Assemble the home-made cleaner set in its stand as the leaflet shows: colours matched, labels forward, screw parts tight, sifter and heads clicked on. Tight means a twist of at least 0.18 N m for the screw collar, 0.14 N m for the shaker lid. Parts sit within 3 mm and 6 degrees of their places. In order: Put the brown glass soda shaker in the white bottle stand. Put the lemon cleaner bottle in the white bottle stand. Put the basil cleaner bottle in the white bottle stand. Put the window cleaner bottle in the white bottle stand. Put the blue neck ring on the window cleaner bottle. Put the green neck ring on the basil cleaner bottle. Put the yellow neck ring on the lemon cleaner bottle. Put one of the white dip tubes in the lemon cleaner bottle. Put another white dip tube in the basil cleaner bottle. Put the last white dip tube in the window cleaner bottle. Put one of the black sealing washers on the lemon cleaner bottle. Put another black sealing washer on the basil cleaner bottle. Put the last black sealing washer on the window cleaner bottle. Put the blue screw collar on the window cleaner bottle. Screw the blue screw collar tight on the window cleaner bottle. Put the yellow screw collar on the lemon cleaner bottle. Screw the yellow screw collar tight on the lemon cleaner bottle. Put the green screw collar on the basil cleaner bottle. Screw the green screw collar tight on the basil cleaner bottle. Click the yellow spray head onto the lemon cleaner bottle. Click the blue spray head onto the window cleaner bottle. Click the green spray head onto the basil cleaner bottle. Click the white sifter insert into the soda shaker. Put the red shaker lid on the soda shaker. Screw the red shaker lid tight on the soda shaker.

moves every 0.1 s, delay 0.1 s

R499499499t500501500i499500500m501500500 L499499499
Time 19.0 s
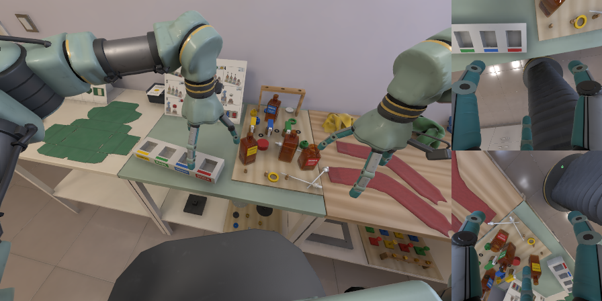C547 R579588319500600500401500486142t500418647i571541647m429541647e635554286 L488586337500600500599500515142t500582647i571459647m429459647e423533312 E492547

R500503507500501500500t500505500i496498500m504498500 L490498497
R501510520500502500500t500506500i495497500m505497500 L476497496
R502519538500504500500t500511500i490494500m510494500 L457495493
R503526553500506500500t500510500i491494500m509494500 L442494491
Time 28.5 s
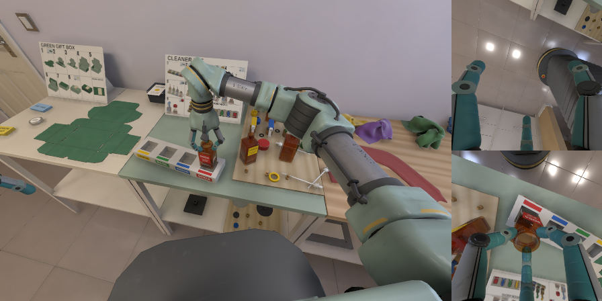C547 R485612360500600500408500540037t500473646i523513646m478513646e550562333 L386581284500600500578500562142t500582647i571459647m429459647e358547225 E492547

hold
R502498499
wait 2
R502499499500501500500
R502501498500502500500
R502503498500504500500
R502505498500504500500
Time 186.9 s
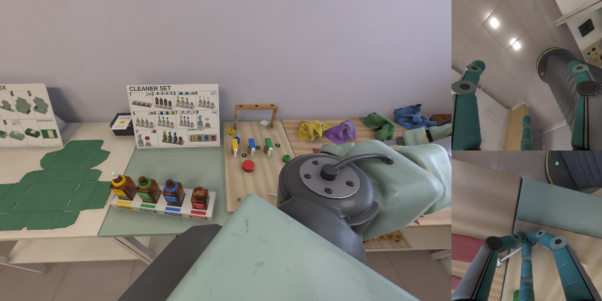C547 R581658331506600499404506526006t500490646i510505646m490506646e619550305 L381580189500600500513500599142t500582647i571459647m429459647e401547127 E448547

Rt500504499i493497497
Rt500503499i493497497m506497497
Rt500503499i493497497m507497497
hold
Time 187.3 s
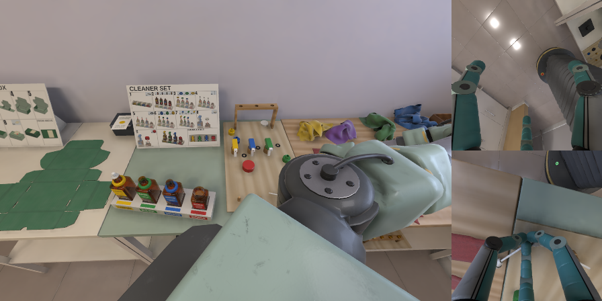C547 R581658331506600499404506526002t500493645i508503646m490504645e619550305 L381580189500600500513500599142t500582647i571459647m429459647e401547127 E448547

hold
Rt500501499i494498497m505499497
Rt500494501i502503499m498503500
Rt500486502i510508501m490507501
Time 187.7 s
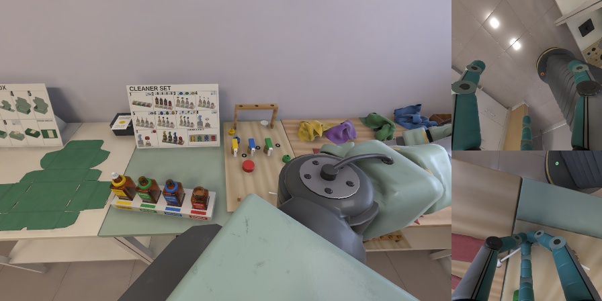C547 R581658331506600499404506526002t500492645i508503646m491504645e619550305 L381580189500600500513500599142t500582647i571459647m429459647e401547127 E448547

Rt500484502i513509501m488508502
hold
hold
Rt500498500
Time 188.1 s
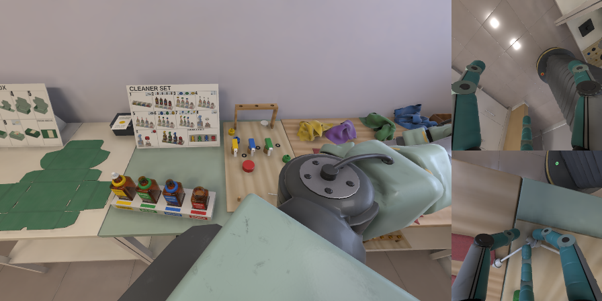C547 R581658331506600499404506526031t500476647i520512646m480511647e619550305 L381580189500600500513500599142t500582647i571459647m429459647e401547127 E448547

hold
R500493501
R499481503
R498470507
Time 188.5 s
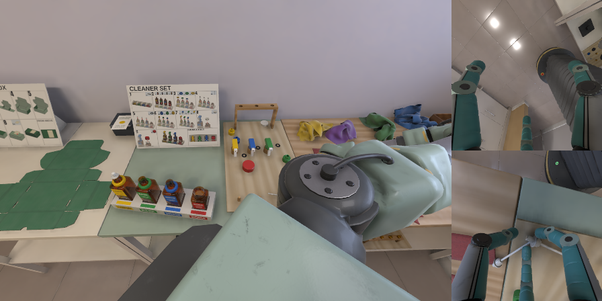C547 R581657332506600499404506526034t500475647i521512646m479512647e619549304 L381580189500600500513500599142t500582647i571459647m429459647e401547127 E448547

R496464512
R495465515
R495469515
R496475513
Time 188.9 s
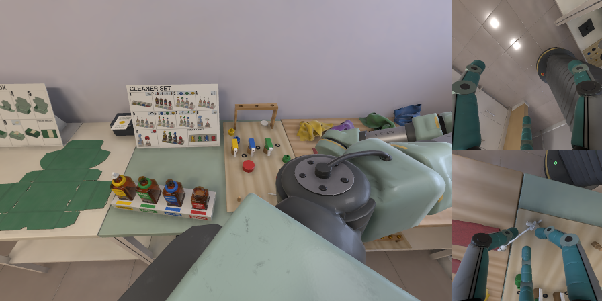C547 R579646336506600499404506526034t500475647i521512646m479512647e618542304 L381580189500600500513500599142t500582647i571459647m429459647e401547127 E448547

R498481510
R499487507
hold
hold
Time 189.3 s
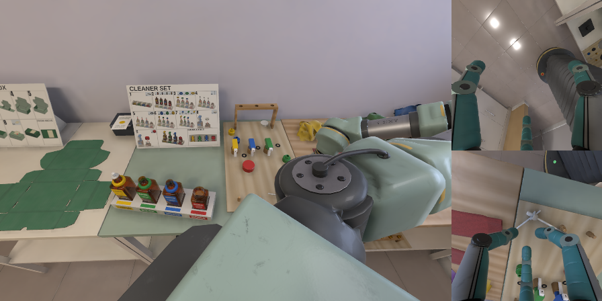C547 R578641339506600498404506526034t500475647i521512646m479512647e618539304 L381580189500600500513500599142t500582647i571459647m429459647e401547127 E448547

hold
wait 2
R503511492
R505523484500501500500
R506534479
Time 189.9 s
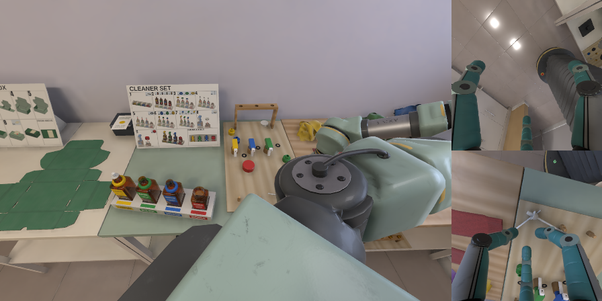C547 R579644337506600498404506526034t500475647i521512646m479512647e618541304 L381580189500600500513500599142t500582647i571459647m429459647e401547127 E448547

R507537479
R506536484
R504532490
R502522496
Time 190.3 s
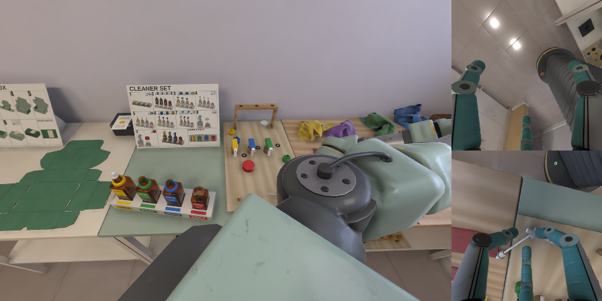C547 R580655332506600498404506526034t500475647i521512646m479512647e619548304 L381580189500600500513500599142t500582647i571459647m429459647e401547127 E448547

hold
hold
hold
hold
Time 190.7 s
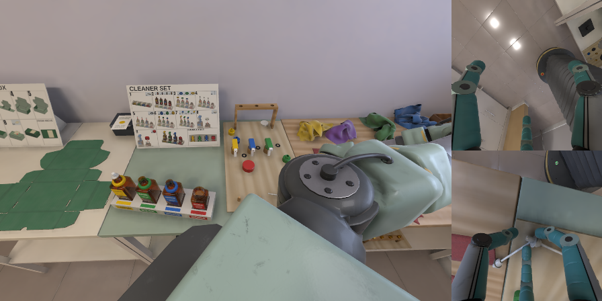C547 R581658332506600498404506526034t500475647i521512646m479512647e619550305 L381580189500600500513500599142t500582647i571459647m429459647e401547127 E448547

R501499499t500505500i496498500m505497500
hold
Rt500505500i496498500m505497500
Rt500505500i496497500m506497499
Rt500505500i496497500m506497499
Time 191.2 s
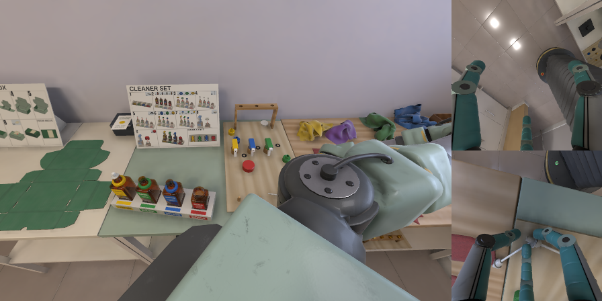C547 R581658331506600498404506526022t500481647i517510647m484509647e619550305 L381580189500600500513500599142t500582647i571459647m429459647e401547127 E448547

Rt500505500i496497500
Rt500505500i496498500m504498500
Rt500505500i496498500m504498500
Rt500505500i496498500
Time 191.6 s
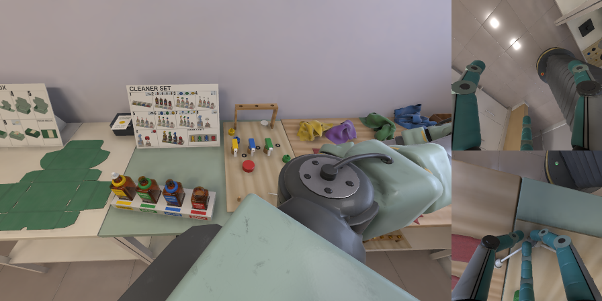C547 R581658331506600498404506526010t500487647i513507647m489506647e619550305 L381580189500600500513500599142t500582647i571459647m429459647e401547127 E448547

Rt500501500i499500500m501500500
Rt500503498i495498497m504498497
Rt500504497i493496496m506496496
hold
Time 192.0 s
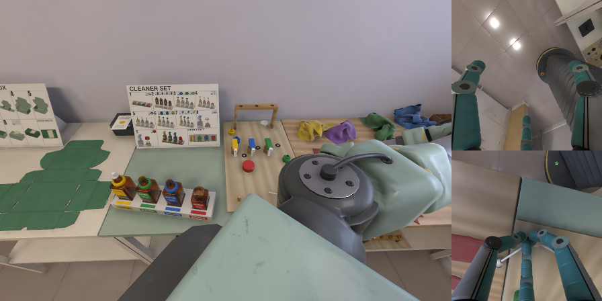C547 R581658331506600498404506526004t500492645i510505645m492504645e619550305 L381580189500600500513500599142t500582647i571459647m429459647e401547127 E448547

Rt500503499m506497498
Rt500503499i494497497m507497497
hold
hold
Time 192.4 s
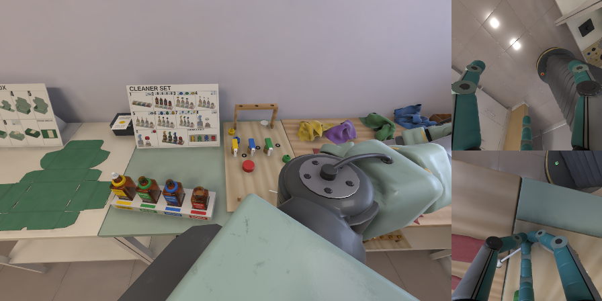C547 R581658331506600498404506526002t500492645i509504645m492503645e619550305 L381580189500600500513500599142t500582647i571459647m429459647e401547127 E448547

Ri493498497
Ri494498497m506498497
Rt500496500i499501499m500501499
Rt500488501i508506500m492506500
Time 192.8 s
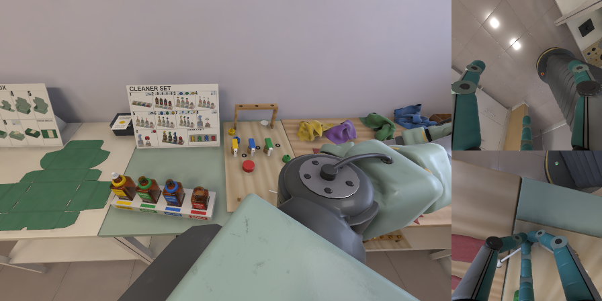C547 R581658331506600498404506526002t500492645i509504645m492503645e619550305 L381580189500600500513500599142t500582647i571459647m429459647e401547127 E448547

Rt500483501i512508501m487509501
Ri512508502m487509502
Rt500493501m492505501
Ri503502501
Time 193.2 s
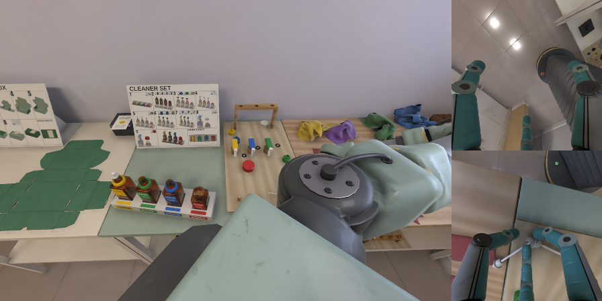C547 R581658331506600498404506526033t500476646i521512646m479512647e619550305 L381580189500600500513500599142t500582647i571459647m429459647e401547127 E448547

hold
R500496500
R499485502
R498473505
R496465510
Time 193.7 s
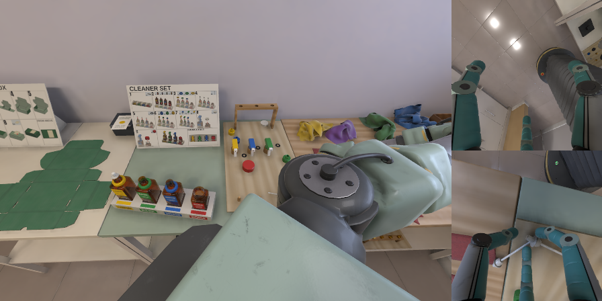C547 R580656332506600498404506526034t500475647i522513647m478513646e619548304 L381580189500600500513500599142t500582647i571459647m429459647e401547127 E448547

R496463514
R495467516
R496473514
R497480511
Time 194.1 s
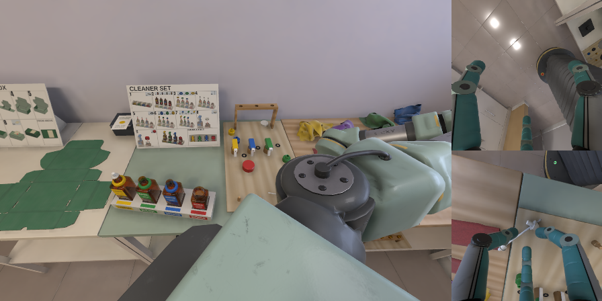C547 R579645336506600498404506526034t500475647i522513647m478513646e618541304 L381580189500600500513500599142t500582647i571459647m429459647e401547127 E448547

R499486508
hold
hold
R501498500
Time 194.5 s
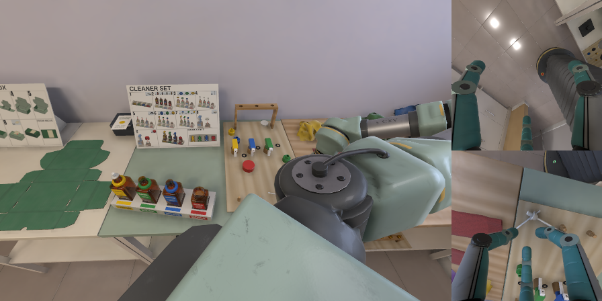C547 R578641339506600498404506526034t500475647i522513647m478513646e618539305 L381580189500600500513500599142t500582647i571459647m429459647e401547127 E448547

hold
hold
R502511492500501500500
R504523485500502500500
R506534479
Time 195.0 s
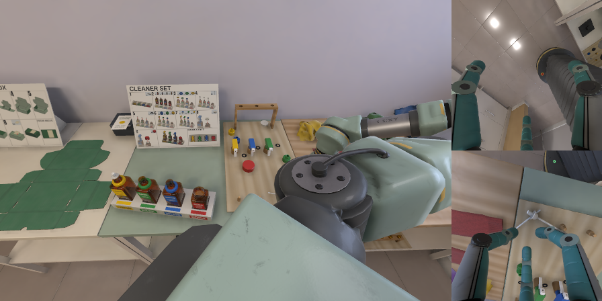C547 R578642338506600498404506527034t500475647i522513647m478513646e618541305 L381580189500600500513500599142t500582647i571459647m429459647e401547127 E448547

R506537479500502500500
R506535484
R504531490
R503521495
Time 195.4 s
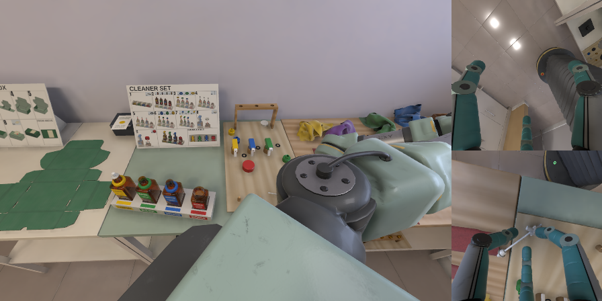C547 R580654332506600498404506529034t500475647i522513647m478513646e618548305 L381580189500600500513500599142t500582647i571459647m429459647e401547127 E448547

hold
hold
hold
hold
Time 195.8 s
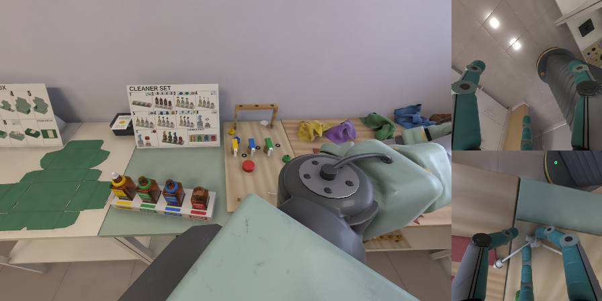C547 R581658331506600498404506529034t500475647i522513647m478513646e619550305 L381580189500600500513500599142t500582647i571459647m429459647e401547127 E448547

Rt500505500i495497500m504498500
R500500500
Rt500505500i495497500m504498500
Rt500505500i495497500m504498500
Rt500505500i495497500m504498500
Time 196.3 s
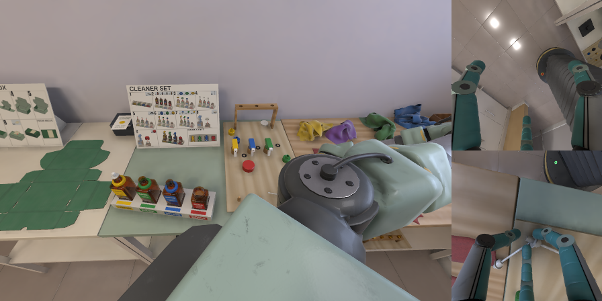C547 R580658332506600498404506529023t500481647i517510647m482510646e618550306 L381580189500600500513500599142t500582647i571459647m429459647e401547127 E448547

Rt500505500i495497499m504498500
Rt500505500i494497499m504497500
Rt500505500i495497500m504497500
Rt500505500m504497500
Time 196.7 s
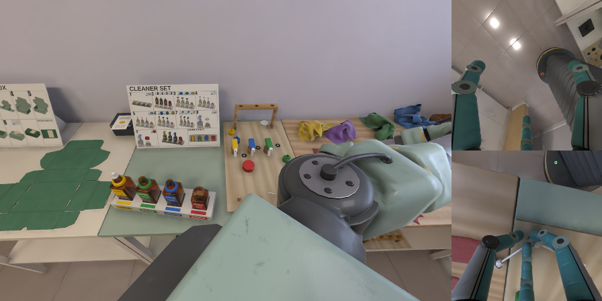C547 R580659332506600498404507529011t500487647i510506647m487507647e618550306 L381580189500600500513500599142t500582647i571459647m429459647e401547127 E448547

Rm505498500
Rt500502499i497498498m503499498
Rt500501500i498500499m504498499
Ri498500499
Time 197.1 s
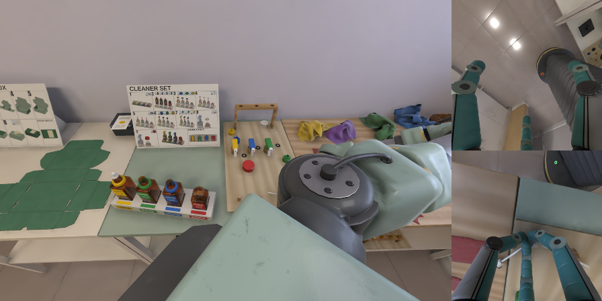C547 R580658332506600498404506529006t500491646i510504647m489506647e618550306 L381580189500600500513500599142t500582647i571459647m429459647e401547127 E448547

Ri497500499m502499499
Rt500503498i493497497m506498497
Rt500504497i492497496m506497496
Rt500503498i494498497m505498497
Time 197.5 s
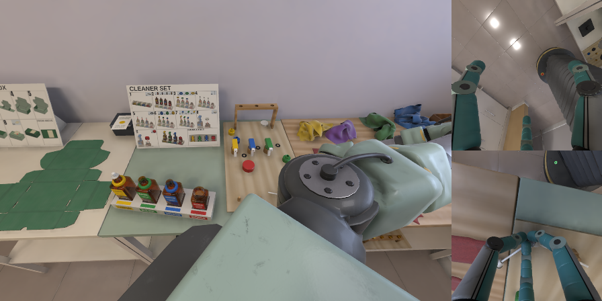C547 R580658332506600498404507529004t500492646i509504647m490505646e618550306 L381580189500600500513500599142t500582647i571459647m429459647e401547127 E448547

Ri494498497m505498497
Rt500503499i493497496m506498497
Rt500502499i495498497m504498498
Rt500501500i499499500m501500500
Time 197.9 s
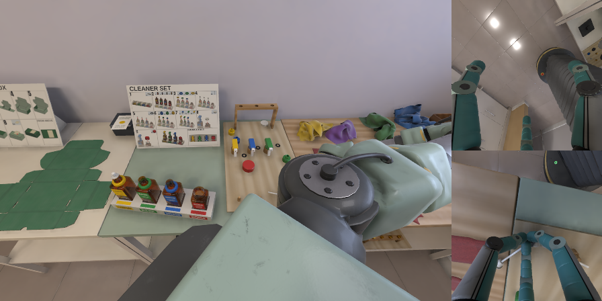C547 R580658332506600498404507529002t500492646i508504646m490504646e618550306 L381580189500600500513500599142t500582647i571459647m429459647e401547127 E448547

Rt500499500i501501500m499501500
Rt500497500i503502500m497502500
Rt500489500i509506500m491506500
Rt500484501i513508501m488507501
